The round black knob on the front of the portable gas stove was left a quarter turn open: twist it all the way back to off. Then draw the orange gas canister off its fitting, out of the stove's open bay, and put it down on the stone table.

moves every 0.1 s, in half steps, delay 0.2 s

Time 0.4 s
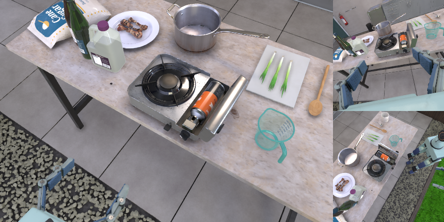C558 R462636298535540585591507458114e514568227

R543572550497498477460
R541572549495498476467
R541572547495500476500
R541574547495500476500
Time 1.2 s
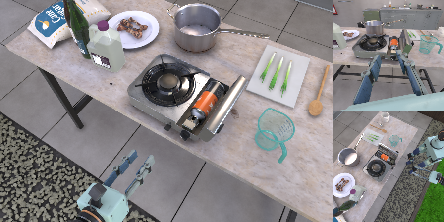C558 R480668319547530583587471461044e498580233

R538578544493498474500
R536576544493498474500
R540578545493498472500
R540580545493496472500
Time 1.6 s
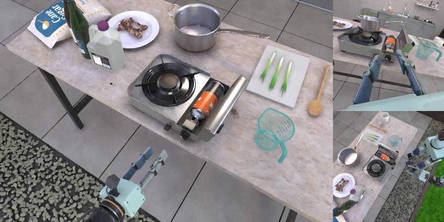C558 R488685329552523582580453463044e486593238

R538580543493496472500
R532568535495498476500
R523552527495498483500
R513532515496498489500
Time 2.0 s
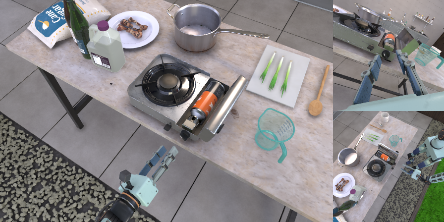C558 R497702339555514582568435466044e476611245

R505512505
hold
hold
R502502502500500502480
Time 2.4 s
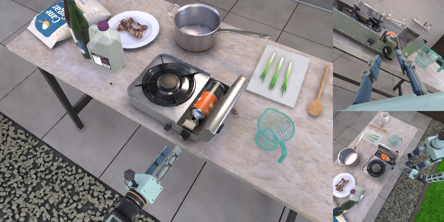C558 R499708342555512583563430468044e473621249

R512510519
R527518536
R539524551
R538522555500500500500
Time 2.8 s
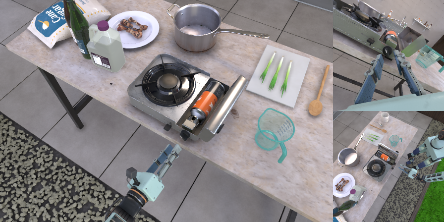C558 R501709344555512582564430468026e473621250

R530516543
R517506526
R508502510
hold
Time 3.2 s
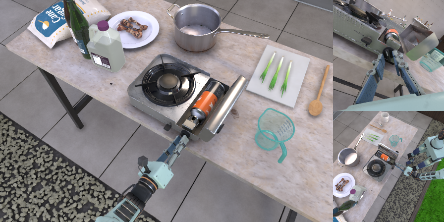C558 R508713354556512582563430468024e473627257

R500500500
R500500500500500500476
R500500500
hold
hold
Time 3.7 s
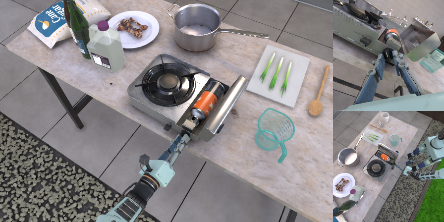C558 R509713355555512582564430468024e473627257

hold
hold
hold
hold
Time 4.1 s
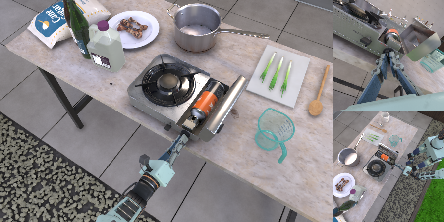C558 R509713355555512582564430468009e473627258

R500498500523506535500e495506483
R500498500547512571500
R500498500556512585500
R500498498558512585500
R502498498557514583500
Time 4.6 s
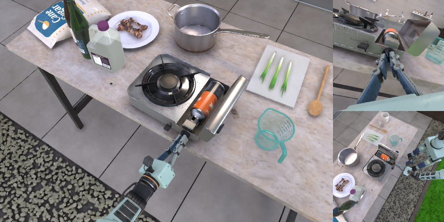C558 R509714355556512582577454455009e472629254

R502498498556514585500
R502498498558514585500
R502498498555514579500
R503498496539512557500
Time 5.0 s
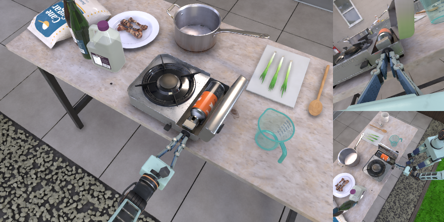C558 R509714355555513583577530444009e471633247

R505500497522508531517
hold
hold
R498500500500502500500
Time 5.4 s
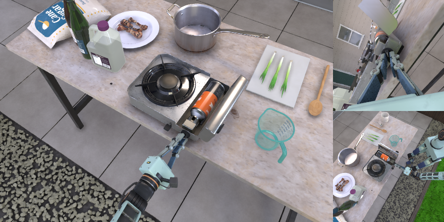C558 R509713355555513583551573455012e470636242

hold
R500500500
hold
hold
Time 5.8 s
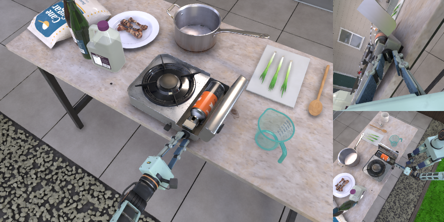C558 R509713355556513582549574455026e470636243

R486490481493496496500
R473474464483494492514e508442471
R476440477470490488500e520394480
R493414507460486484540e540356506
R510408533453482480540e558342534
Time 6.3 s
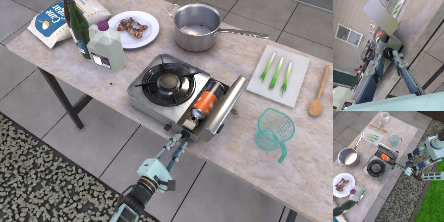C558 R506711351554516583553570452026e471630239

R524418550451482480531e572354556
R539448567457484483500
R552474584460484484500
R558492587464486485500
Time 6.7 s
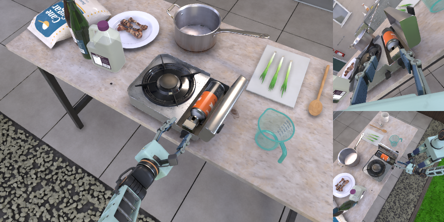C558 R507693356547537580567543440071e482599246

R558502585466486485500
R562510586468486487500
R563516582470488488500
R548516563477490491500
